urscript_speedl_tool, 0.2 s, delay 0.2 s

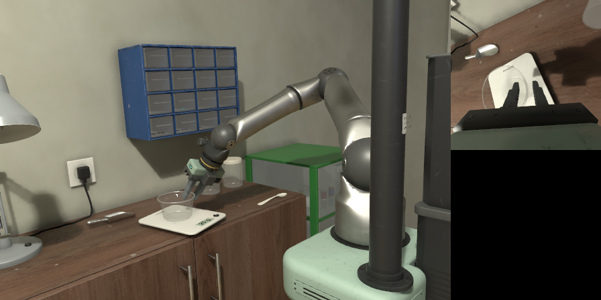R -126 330 1084, -52 82 26, 75 29 59, 28. Camera 403, -1 18 98, 100 6 0

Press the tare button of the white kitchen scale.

speedl(in_tool([0.009, -0.002, -0.021, 0.00, 0.00, 0.00]), a=5)
rq_move(191)
